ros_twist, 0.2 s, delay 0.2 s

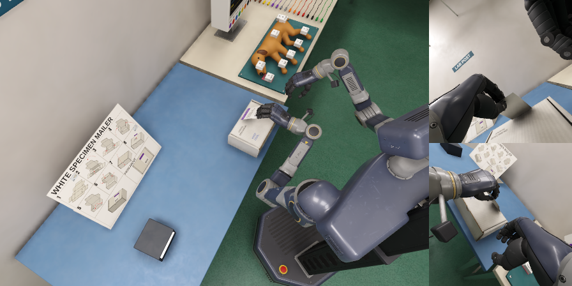R 521 -149 965, 0 10 -100, 50 86 8, 30, tips 15 25 124, 21 70 125, 4 69 125, -13 70 121, -28 72 109. L 531 36 959, 70 41 -58, -52 -27 -81, 0, tips 15 -42 124, 20 -53 124, 5 -53 125, -13 -51 121, -27 -51 109. Base. Camera 44 566 1923, 42 -25 -88, -51 -86 0

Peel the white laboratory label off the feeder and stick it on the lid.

right_twist: {linear: {x: 0.135, y: 0.158, z: -0.019}, angular: {x: -0.16, y: -0.01, z: 1.00}}
right_gripper: {position: 0.030}
right_thumb: {thumb_x: 0.000, thumb_y: 0.000, thumb_z: 0.000}
right_index: {index_x: 0.000, index_y: 0.000, index_z: 0.000}
right_middle: {middle_x: 0.000, middle_y: 0.000, middle_z: 0.000}
right_ring: {ring_x: 0.000, ring_y: 0.000, ring_z: 0.000}
right_little: {little_x: 0.000, little_y: 0.000, little_z: 0.000}
left_twist: {linear: {x: -0.036, y: -0.021, z: -0.060}, angular: {x: 0.05, y: -0.07, z: -0.01}}
left_gripper: {position: 0.000}
left_thumb: {thumb_x: 0.000, thumb_y: 0.000, thumb_z: 0.000}
left_index: {index_x: 0.000, index_y: 0.000, index_z: 0.000}
left_middle: {middle_x: 0.000, middle_y: 0.000, middle_z: 0.000}
left_ring: {ring_x: 0.000, ring_y: 0.000, ring_z: 0.000}
left_little: {little_x: 0.000, little_y: 0.000, little_z: 0.000}
cmd_vel: {linear: {x: 0.000, y: 0.000}, angular: {z: 0.00}}
